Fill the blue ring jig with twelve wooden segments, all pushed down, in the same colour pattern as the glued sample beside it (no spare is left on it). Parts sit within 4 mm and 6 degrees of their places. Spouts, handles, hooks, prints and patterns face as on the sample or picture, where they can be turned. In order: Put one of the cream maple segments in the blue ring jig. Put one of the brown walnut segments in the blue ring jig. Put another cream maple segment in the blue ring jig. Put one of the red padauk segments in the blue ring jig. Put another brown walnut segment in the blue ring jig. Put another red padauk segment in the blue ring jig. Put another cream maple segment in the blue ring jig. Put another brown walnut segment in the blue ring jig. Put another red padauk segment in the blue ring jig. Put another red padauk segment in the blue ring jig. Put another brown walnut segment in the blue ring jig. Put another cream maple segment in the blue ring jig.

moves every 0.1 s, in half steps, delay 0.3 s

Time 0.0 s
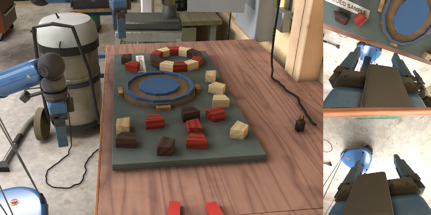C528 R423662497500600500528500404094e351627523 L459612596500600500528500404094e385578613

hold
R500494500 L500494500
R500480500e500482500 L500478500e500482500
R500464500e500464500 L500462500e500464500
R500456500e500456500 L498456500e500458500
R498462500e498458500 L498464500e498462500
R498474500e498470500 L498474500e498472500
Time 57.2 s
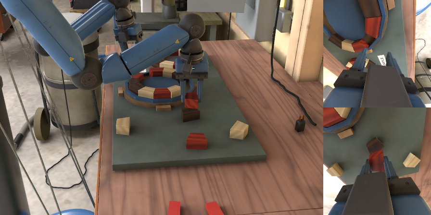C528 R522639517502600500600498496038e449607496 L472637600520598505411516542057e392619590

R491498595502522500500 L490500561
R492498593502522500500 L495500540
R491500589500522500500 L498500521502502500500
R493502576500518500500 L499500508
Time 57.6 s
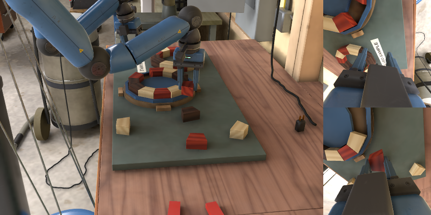C528 R521640539500600499598500479038e451604506 L471637621518598508411513543057e395619591

R496504556502512500500 L500500502
R498504535502508500500
R499502516
R499500506500502500500
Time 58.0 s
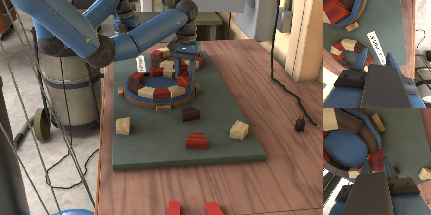C528 R519640558500600499593500464038e454598515 L470637627518598508411513544057e396619592

R498502502
R498504500
hold
hold
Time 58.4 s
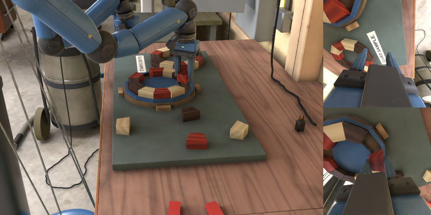C528 R519641563500600500592500460038e454597518 L470637627518598509411513544057e396619592

hold
R500514498
R497526496
R495530493
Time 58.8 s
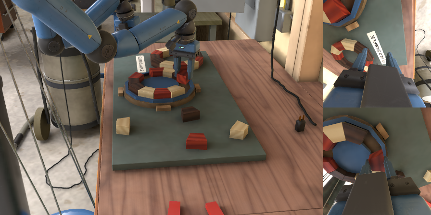C528 R518641563500600500592500460038e454597518 L470637627518598509411513544057e396619592

R497526492
R497528494
R498528498
R500530500
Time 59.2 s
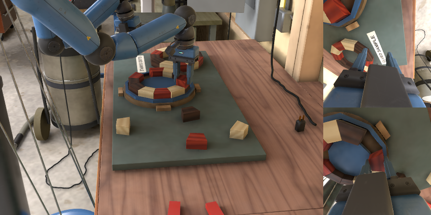C528 R518647562500600500592500460038e453598517 L470637627518598509411513544057e396619592

R500528500
R500514500
R500506500500500500500
hold
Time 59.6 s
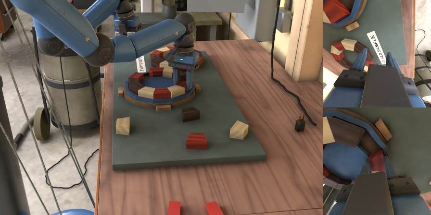C528 R518652562500600500592500460038e453599516 L470637627518598509411513544057e396619592

R500504500
hold
hold
R500504500500500500519
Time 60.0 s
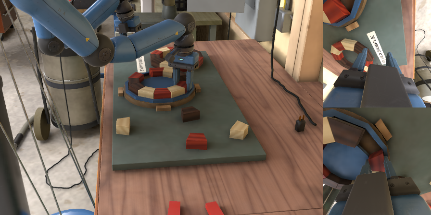C528 R518652562500600500592500460038e453599516 L470637627518598509411513544057e396619592

hold
hold
hold
hold
R500500500
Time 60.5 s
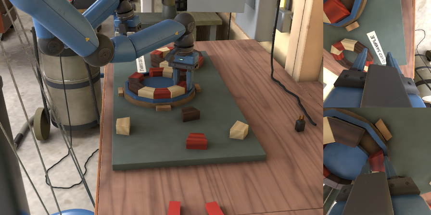C528 R518652562500600500592500460038e453599516 L470637627518598509411513544057e396619592

R500488498 L507500484500502500500
R500468498 L519500460502508500500
R508456486 L531498434502512502500
R522460464500502500500 L541498413502516502500
